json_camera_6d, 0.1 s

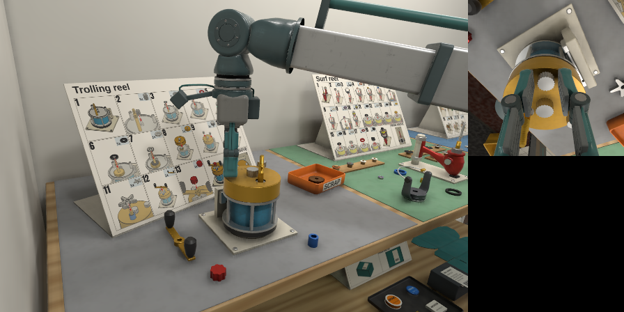R -7 17 586, -3 95 32, -4 -32 95, 26. Base. Camera 336, 3 -95 -32
{"arm": {"position": [-0.007, 0.017, 0.586], "rotation": [-0.999, -0.020, -0.048, -0.039, -0.322, 0.946], "gripper": 0.026}, "base": [0.000, 0.000, 0.000]}

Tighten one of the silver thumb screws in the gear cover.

{"arm": {"position": [-0.007, 0.017, 0.586], "rotation": [-0.845, 0.143, -0.515, -0.533, -0.288, 0.796], "gripper": 0.026}, "base": [0.000, 0.000, 0.000]}
